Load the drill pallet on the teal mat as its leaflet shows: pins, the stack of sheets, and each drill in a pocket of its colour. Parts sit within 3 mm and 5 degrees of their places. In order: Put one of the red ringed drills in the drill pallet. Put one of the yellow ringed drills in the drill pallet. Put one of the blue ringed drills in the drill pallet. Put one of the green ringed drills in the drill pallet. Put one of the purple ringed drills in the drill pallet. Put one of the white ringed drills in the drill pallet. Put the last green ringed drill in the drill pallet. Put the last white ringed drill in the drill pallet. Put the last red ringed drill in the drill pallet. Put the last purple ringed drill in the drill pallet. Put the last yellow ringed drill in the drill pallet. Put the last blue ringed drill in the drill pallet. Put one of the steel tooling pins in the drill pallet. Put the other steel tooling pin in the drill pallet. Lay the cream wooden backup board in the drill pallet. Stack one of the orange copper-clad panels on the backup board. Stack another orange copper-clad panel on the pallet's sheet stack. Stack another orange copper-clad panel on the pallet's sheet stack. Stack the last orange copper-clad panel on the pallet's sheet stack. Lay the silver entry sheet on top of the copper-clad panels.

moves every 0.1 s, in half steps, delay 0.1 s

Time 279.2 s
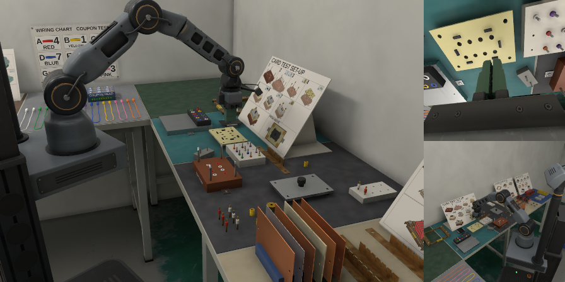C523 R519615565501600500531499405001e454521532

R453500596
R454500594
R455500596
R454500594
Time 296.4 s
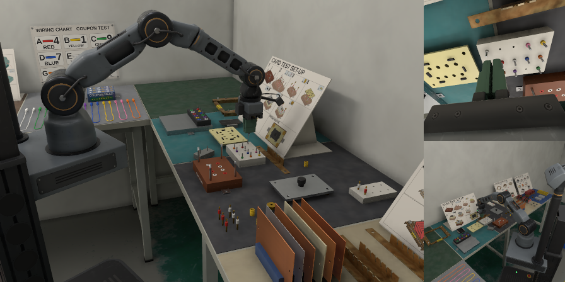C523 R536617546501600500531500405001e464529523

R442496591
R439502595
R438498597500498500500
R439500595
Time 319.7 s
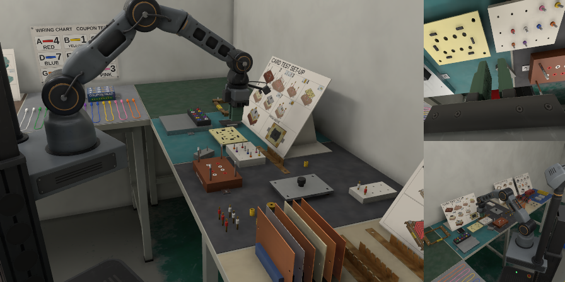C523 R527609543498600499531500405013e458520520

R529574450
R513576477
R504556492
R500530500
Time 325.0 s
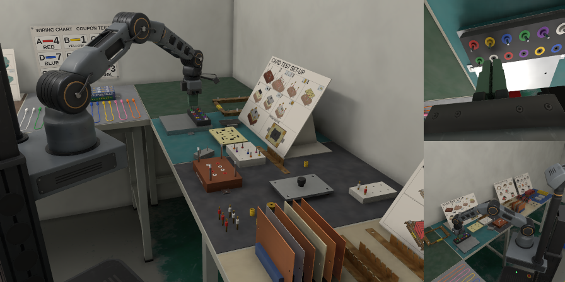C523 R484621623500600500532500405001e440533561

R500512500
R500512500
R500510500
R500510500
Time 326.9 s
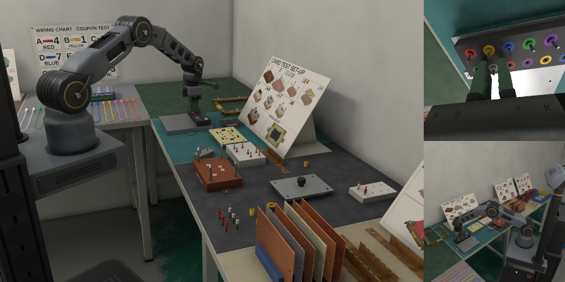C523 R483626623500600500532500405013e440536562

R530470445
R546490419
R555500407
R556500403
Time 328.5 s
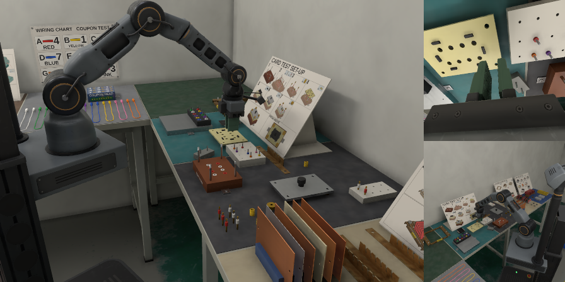C523 R525621550500600500531500405013e460524525

R533520442
R517528469
R507518489
hold
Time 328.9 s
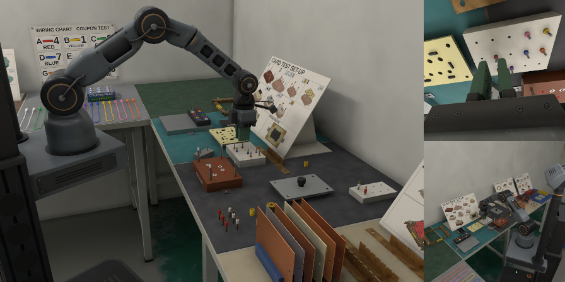C523 R531624540499600500531500405013e463527521

R501500502
hold
R501504502
R500512500
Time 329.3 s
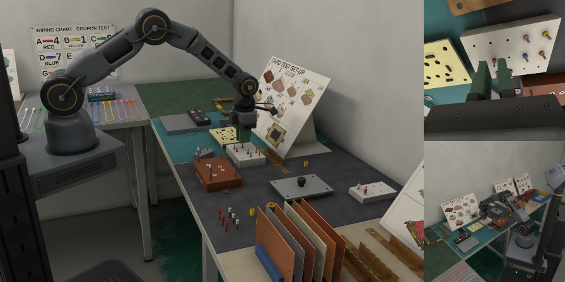C523 R531625540500600500531500405013e463527521

R500520500
R500524500
R500520500
hold
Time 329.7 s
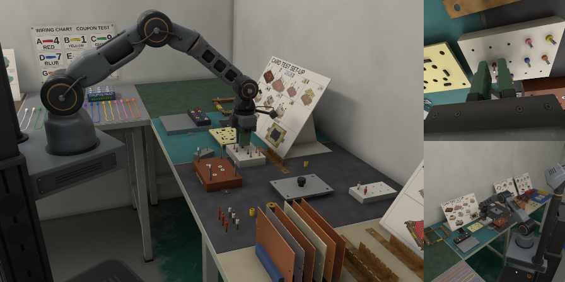C523 R531629540500600500531500405013e465530522

R500502500
R500500500499500498486
hold
hold
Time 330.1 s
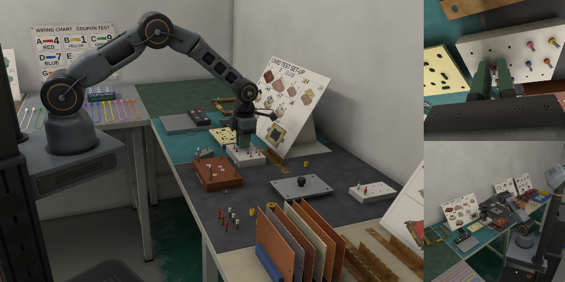C523 R531630540500600500531500405013e465530522

hold
hold
hold
hold
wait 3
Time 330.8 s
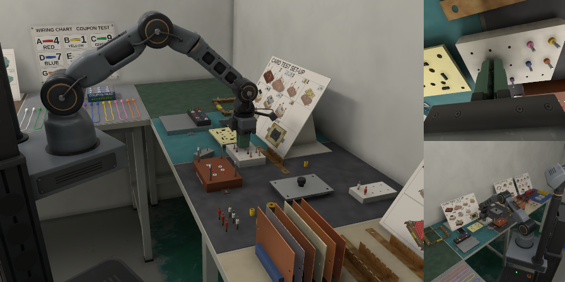C523 R531630540500600500531499405002e465530522

R500498500
R500480500
R498452501
R492432513
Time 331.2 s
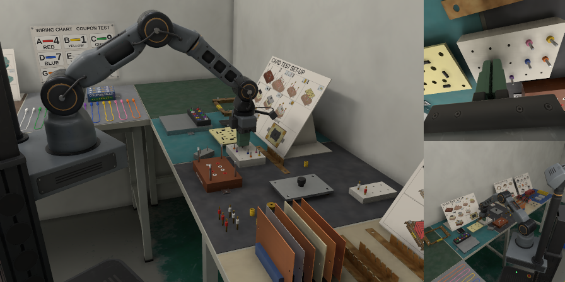C523 R531628540500600500531499405001e464529522

R481426532
R465446558
R451476580501500502500
R444496595
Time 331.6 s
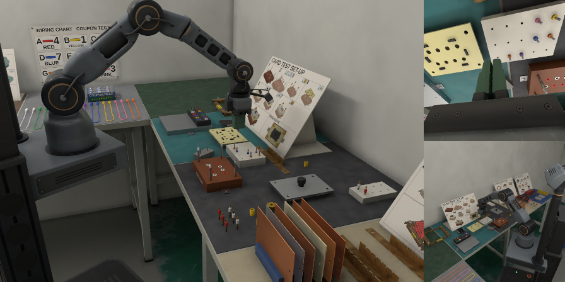C523 R524615551501600500531500405001e456520525

R442502598
R441500600
R442500598
R442500598
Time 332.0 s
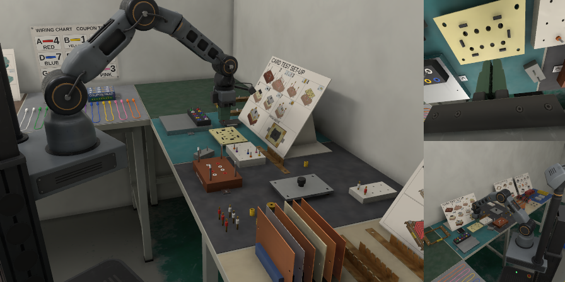C523 R512615571500600500531500405001e451519535

R442500598
R442500598
R442500598500498500500
R442500598
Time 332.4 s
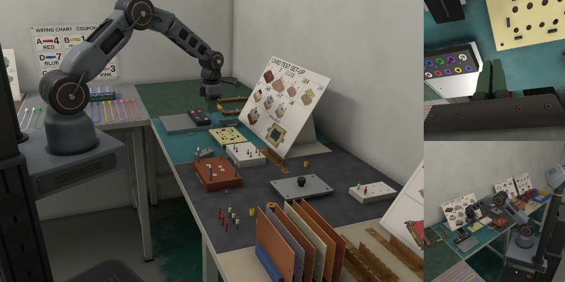C523 R500615592500600500531500405001e446521544

R442500598
R444502595
R445504593
R460516569
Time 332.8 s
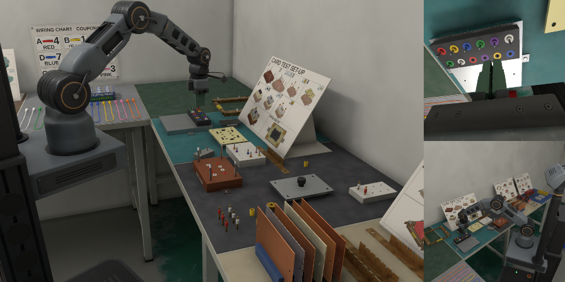C523 R490615609501600500532499405001e442524551

R478530539
R493528515
R498512505
hold
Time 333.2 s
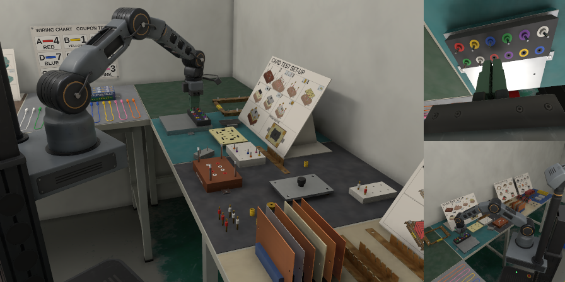C523 R485620617500600500532500405001e440529558

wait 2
R499502498
R499504498
R499506498
R500510500
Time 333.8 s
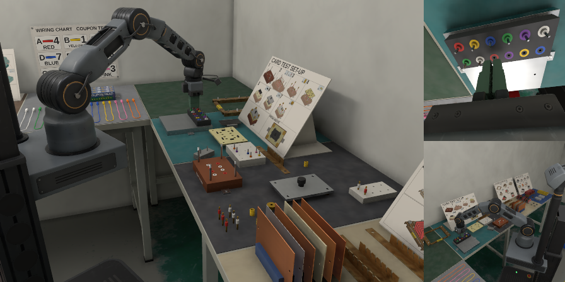C523 R485621617500600500532500405001e440529558

R500512500
R500512500
R500512500
R500512500
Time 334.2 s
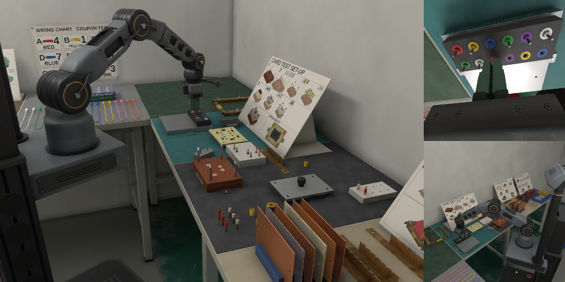C523 R485623617500600500532500405001e440530558

R500512500
R500512500
R499512498
R499510498
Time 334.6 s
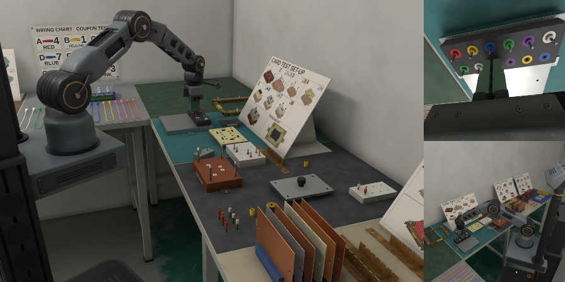C523 R485625617501600500532500405001e441532559

R499506498
hold
hold
hold
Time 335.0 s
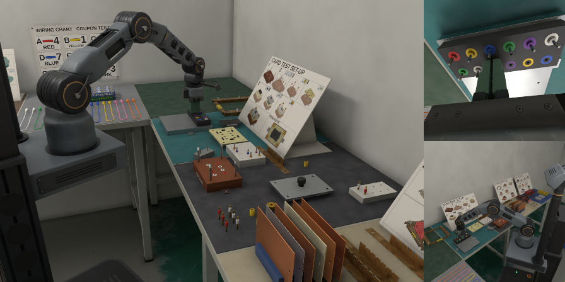C523 R485626617501600500532500405001e441532559

R497500499498500501512
hold
hold
R500500500
hold
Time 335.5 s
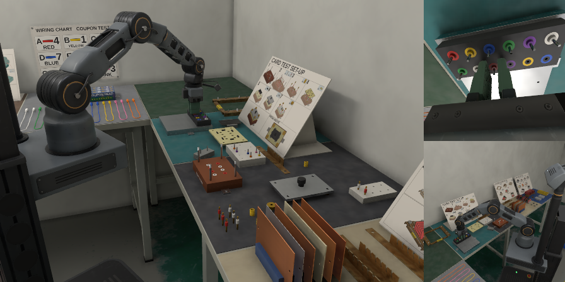C523 R485626617500600499532499405013e441532559

hold
R501492497
R504470492
R511460475
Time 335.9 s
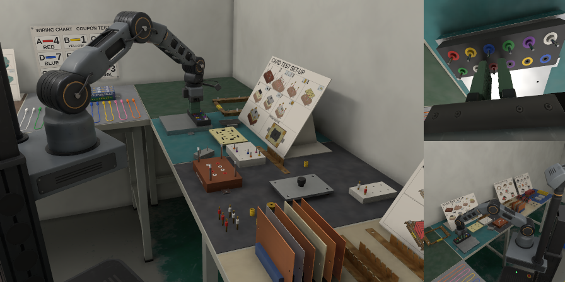C523 R485625616500600499532499405013e441532559

R527472442
R542492414
R549500401
R547500402
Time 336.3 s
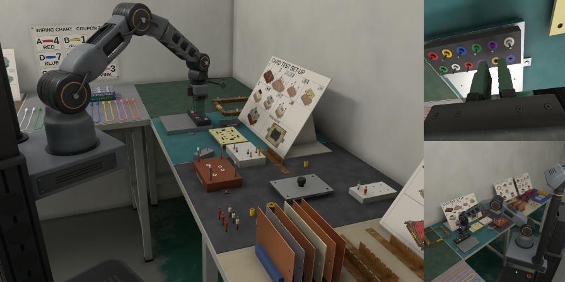C523 R492621603500600500532500405013e442525552

R545500402
R548500399500502500500
R547500402
R547500402
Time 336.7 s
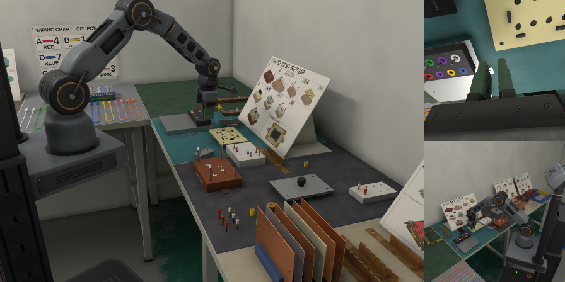C523 R501621583500600500531500405013e447520542

R547498402
R547500402
R547500402
R547500402
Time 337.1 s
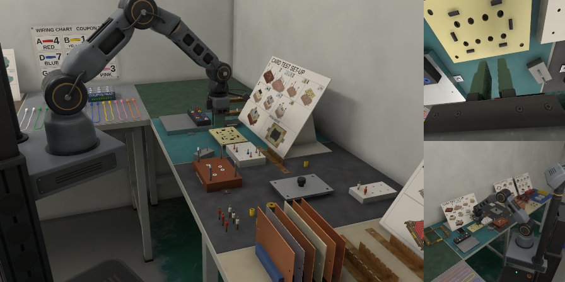C523 R511621562500600500531500405013e451518532

R547500402
R547502402
R545504404
R539510417
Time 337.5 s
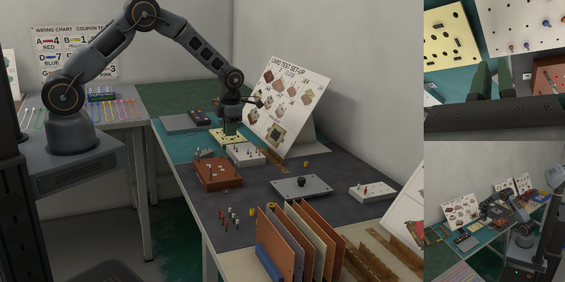C523 R522621539500600500531500405013e457519520

R526522445
R514526472
R505518490
hold
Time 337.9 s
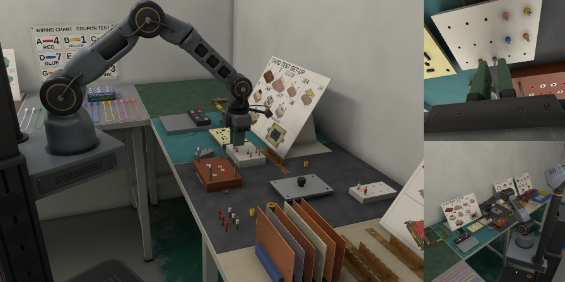C523 R526625531500600500531500405013e461522517

hold
hold
R499510503
R499520503
R500526500
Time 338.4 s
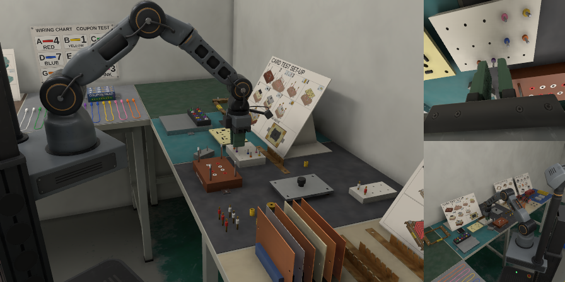C523 R525626531500600499531499405013e461523517

R500522500
R500512500
hold
hold
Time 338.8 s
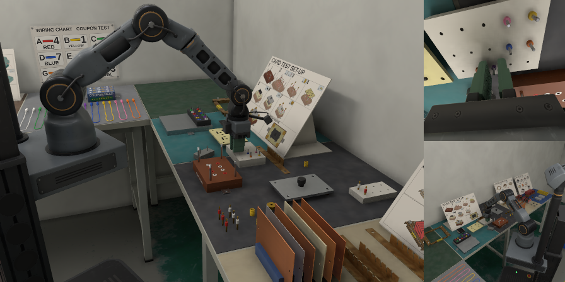C523 R525630531500600499531499405013e462525518

R500500500500500500486
hold
hold
hold
hold
